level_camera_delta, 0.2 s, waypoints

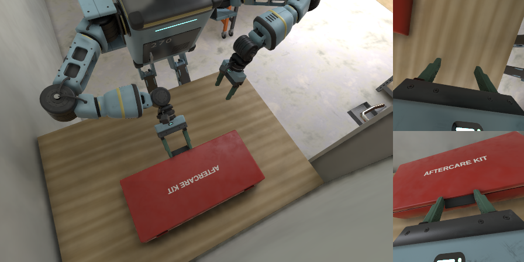R -26 769 305, 37 54 -76, -90 1 -44, 70. L 154 770 591, -26 94 -22, -47 8 88, 80. Base. Camera 1690, 4 89 45, 100 -5 0

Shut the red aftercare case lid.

R500511500505500502490 L500500499 B500500500
